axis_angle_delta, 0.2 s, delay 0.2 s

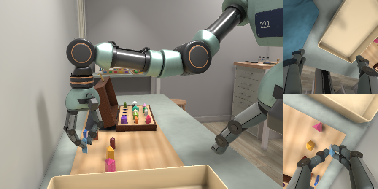R 618 -95 94, 0 0 -100, 89 45 0, 5, tips 0 -12 145, 12 11 146, -12 11 146. L 364 282 189, 0 -26 -97, 50 -84 23, 126, tips 0 75 145, 12 -74 147, -12 -74 147. Base. Camera 566 505 348, -17 -96 -21, -99 17 0

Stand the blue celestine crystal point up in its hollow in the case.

right position: -2.3 -5.5 2.3; rotation: 0.35 -0.28 -0.89 5.0; gripper: 0.0; thumb: 0.0 0.9 -0.4; index: 0.0 -0.7 -0.3; middle: 0.0 -0.7 -0.3
left position: 0.0 0.0 0.0; rotation: 0.99 0.10 0.06 0.1
base: 0.0 0.0 0.0
